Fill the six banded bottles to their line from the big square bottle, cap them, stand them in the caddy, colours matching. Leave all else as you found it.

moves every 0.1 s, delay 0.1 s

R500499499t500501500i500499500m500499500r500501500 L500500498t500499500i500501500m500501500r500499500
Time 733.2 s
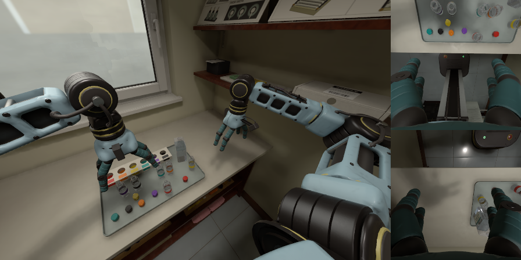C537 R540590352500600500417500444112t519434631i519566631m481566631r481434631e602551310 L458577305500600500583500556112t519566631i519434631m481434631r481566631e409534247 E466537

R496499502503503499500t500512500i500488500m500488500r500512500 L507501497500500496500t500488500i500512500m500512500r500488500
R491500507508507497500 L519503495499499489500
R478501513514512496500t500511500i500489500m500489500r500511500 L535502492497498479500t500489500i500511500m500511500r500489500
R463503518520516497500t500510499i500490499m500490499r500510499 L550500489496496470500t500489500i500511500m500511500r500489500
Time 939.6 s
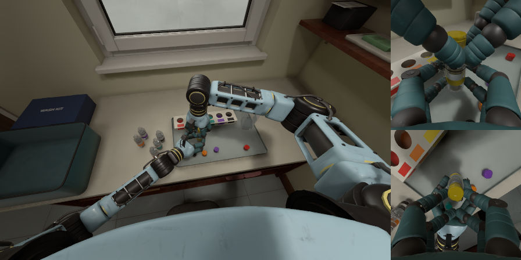C556 R502618327500600499583499445019t519483631i519517631m481506627r481494627e575570308 L504634330565525572574499433025t518520630i519479631m481479630r481521631e412613239 E492556

R495500505500547500500
R494500508501560499500
R495500510501568499500t500513495i500478491m500492496r500508496
R498500511500570499500t500516494i500475488m500489494r500511494
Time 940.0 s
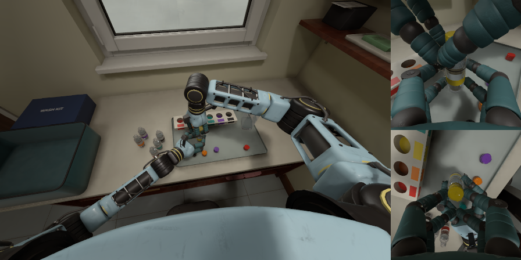C556 R500618329500600499542499409019t518483631i519518631m481506627r481494627e573572308 L504634330565526572574499433025t518520630i519479631m481479630r481521631e412613239 E492556

R500500511500571500500t500518493i500472486m500485492r500514492
R503500511501572500500t500520491i500469483m500483490r500517490
R506500510501572499500t500522490i500466481m500480488r500519488
R507500509501572499500i500465480m500480487r500520487
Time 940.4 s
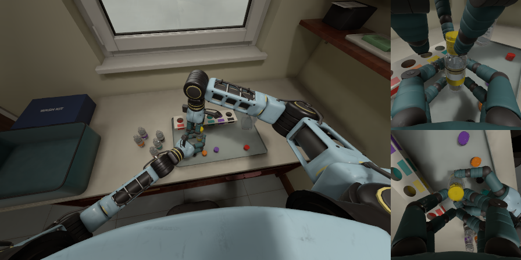C556 R500618333500600499460499408018t518483630i519517631m481505627r481495627e571575308 L504634330565526572574499433025t518520630i519479631m481478630r481521631e412613239 E492556

R509500507500572499500
R511500506500571499500e505504497
R512500503500571499500e510498498
R513500500501571499500e511499498
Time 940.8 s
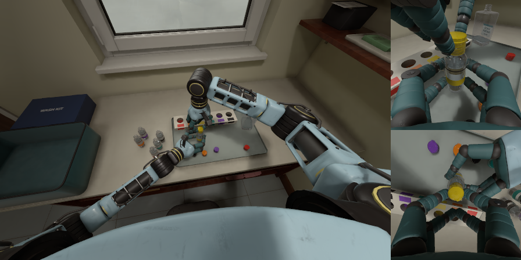C556 R503618336500600499405500469018t518484630i519517631m481505627r481495626e571578306 L504634330565526572574500433025t518520630i519479631m481478630r481521631e412613239 E492556

R513500498501572499500e512500497
R512500495501572499500e512499497
R511500493500572500500e511502495
R510500491500572500500e511500496
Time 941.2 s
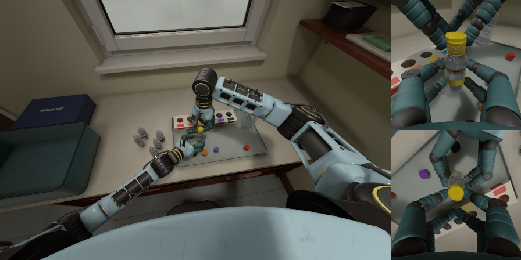C556 R507618335500600499414501551017t518484630i519517631m481505627r481495626e575577306 L504633330565526572574499433025t518520630i519479631m481479630r481521631e412613239 E492556

R508500489500572500500e510500496
R505500487500572499500e507499498
R502500486500572499500e505499499
R500500486500572499500e502501499
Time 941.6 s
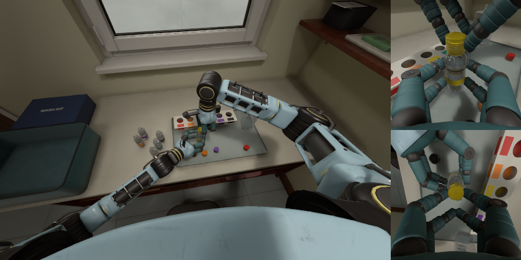C556 R510619332500600499482501598017t518484630i519517631m481505627r481495626e579577304 L504634330565526572574499433025t518520630i519479631m481479630r481521631e412613239 E492556

R497500487500572499500e501497501
R495500488500572500500e498500500
R492500490500572500500e494505500
R491500491500570500500
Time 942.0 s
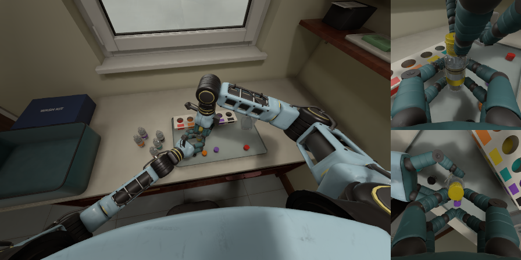C556 R509619328500600499562500579017t518483630i519517631m481505627r481495626e580577304 L504634330565526572574499433025t518520630i519479631m481479630r481521631e412613239 E492556

R491500493500562499500
R492500495500550499500
R495500497500532499500
hold
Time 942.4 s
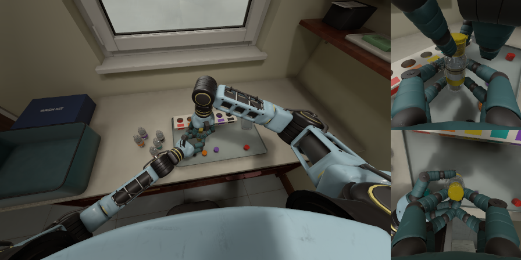C556 R506619326500600499598500521017t518483630i519517631m481505627r481495626e577580304 L504633330565526572574499433025t518520630i519479631m481479630r481521631e412613239 E492556

hold
Ri499466480r500519488
hold
Ri499466480
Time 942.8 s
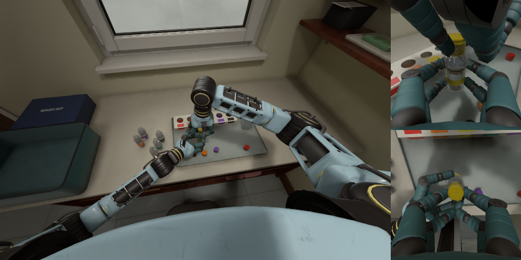C556 R505619326501600499599500513017t518483630i519517631m481505627r481495626e576581303 L504633330565526572574499433025t518520630i519479631m481478630r481521631e412613239 E492556

Rt500511496i499481493m500490495r500510495
R500500500500498500500t500499500i500499500m500501500r500501500
R501500500500492500500t500498500i500502500m500502500r500498500
R503500500500483500500t500496500i500504500m500504500r500496500
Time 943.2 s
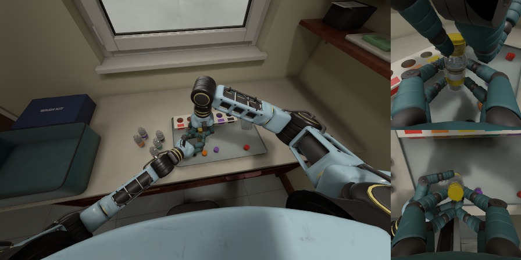C556 R505619326501600499599500514020t518481631i519518631m481507627r481494627e576581303 L504634330565526572574500433025t518520630i519479631m481479630r481521631e412613239 E492556

R505500501500469501500t500497500i500504500m500503500r500495500
R508499503500453501500m500503500
R509499505500441501500m500507502r500493502e511486503
R509499507500434501500m500509503r500491503
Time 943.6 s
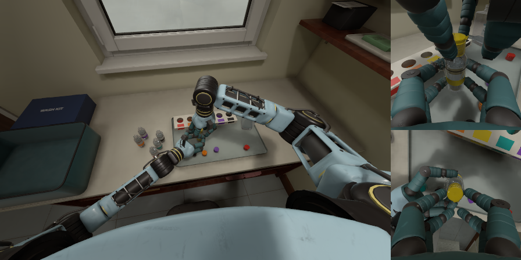C556 R507619327500600499586500552027t518478631i519522631m481510627r481489627e578580304 L504633330565525572574499433025t518520630i519479631m481479630r481521631e412613239 E492556

R507500508500432500500m500510503r500491503
R505499510500431501500m500508502r500493502
R502499510500431500500t500499500r500495501
R500499511500431501500m500503501
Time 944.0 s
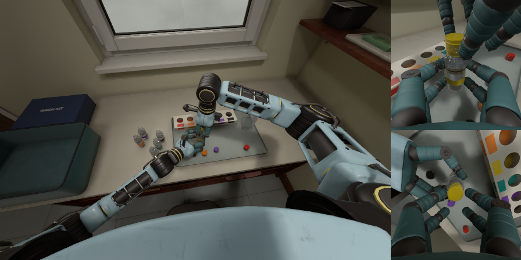C556 R509619329500600499532501595028t518478631i519522631m481519630r481481630e580575305 L504633330565525572574499433025t518520630i519479631m481479630r481521631e412613239 E492556

R498499510500431501500r500498501
R496500509500431501500e495488506
R493499508500431500500m500501500
R492500507500431500500
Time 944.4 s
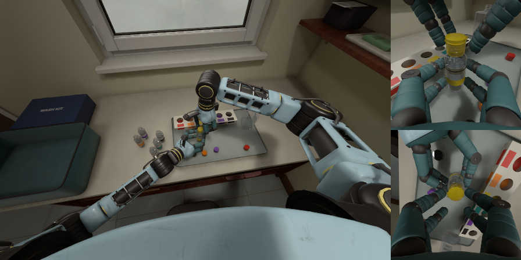C556 R509619334500600499444501583029t518477631i519522631m481522631r481478631e580572306 L504633330565525572574499433025t518520630i519479631m481479630r481521631e412613239 E492556

R491499505500436501500
R492499503500444501500
R494499501500460500500
R497500500500477500500
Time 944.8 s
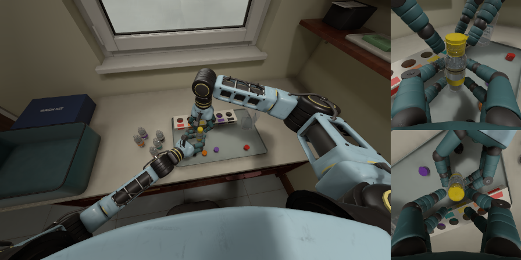C556 R506619336500600499403500525029t518477631i519522631m481523631r481478631e577569308 L504633330565525572574499433025t518520630i519479631m481479630r481521631e412613238 E492556

R498499499
hold
hold
hold
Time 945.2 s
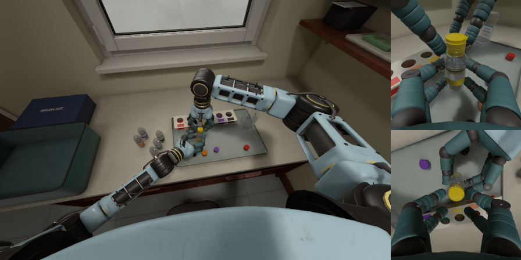C556 R505619336500600499401501512029t518477631i519522631m481523631r481478631e576569308 L504633330565525572574499433025t518520630i519479631m481479630r481521631e412613238 E492556

hold
hold
hold
hold
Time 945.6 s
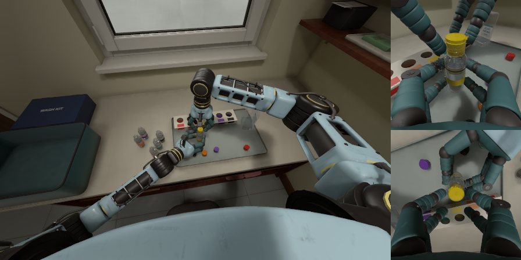C556 R505619336500600499401500512029t518477631i519522631m481523631r481478631e576569308 L504633330565525572574499433025t518520630i519479631m481479630r481521631e412613239 E492556

R499501498t500511500i500495500m500489500r500510500
R499502498500501500500
Rt500504500i500495500m500495500r500505500
R499500498500502500500t501501500i500498500m500498500r500502500
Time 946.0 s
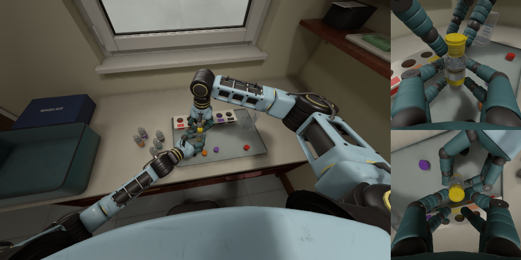C556 R505619336500600499401501512021t518483632i519520632m481515631r481485631e576569308 L503634330565525572574499433025t518520630i519479631m481479630r481521631e412613238 E492556

Rt501509496i500485495m500489495r500512495
R500500499501503500500t500519492i500474488m500477488r500524488
R501500499501504500500t500523489i500468483m500472483r500528483
R501500499500507500500i500470484m500480488r500520488
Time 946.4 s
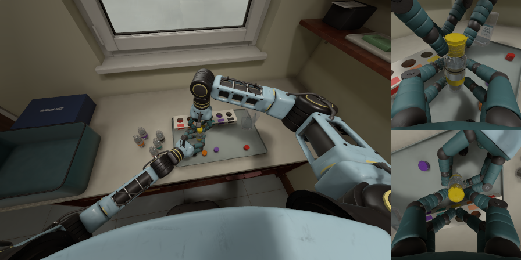C556 R505619335500600499401501515019t518484631i519518631m481506627r481495628e576569308 L503633330565525572574499433025t518520630i519479631m481478631r481521631e412613238 E492556

R502500498500516500500i500470485
R504500497500528500500t500521491
R506500496500541500500e504502498
R507500495500550500500
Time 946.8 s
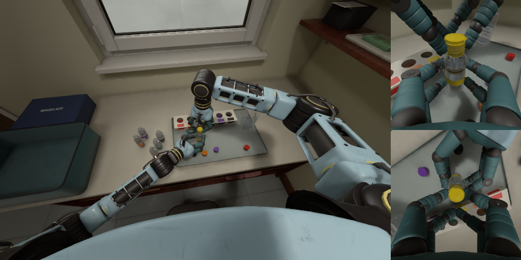C556 R506619335500600499407501536018t518484630i519518631m481505627r481495627e576570308 L503633330565525572574499433025t518520630i519479631m481478631r481521631e412613238 E492556

R507500493500556499500
R506500492500558499500
R504500491500559499500
R503500491501559499500
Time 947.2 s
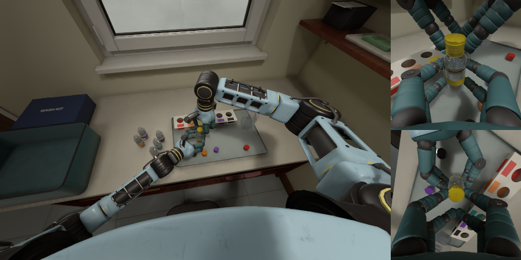C556 R508619333500600499441501580018t518484630i519518631m481505627r481495627e579572307 L504634330565525572574499433025t518520630i519479631m481478631r481521631e412613238 E492556

R502500490501559499500e502506497
R501500490500559499500
R499500491500557500500
R498500491500555500500
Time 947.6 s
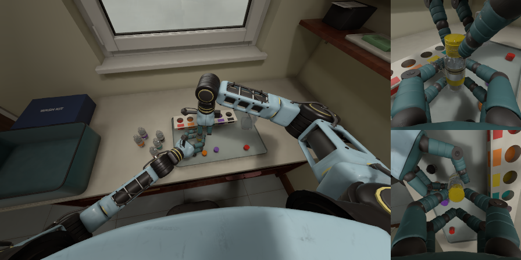C556 R509619330500600499515501599018t518484630i519518631m481505627r481495627e580574305 L504634330565525572574499433025t518520630i519479631m481478631r481521631e412613239 E492556

R497500492500548500500
R496500493500542499500
R496500495500535499500
R497500496500530499500
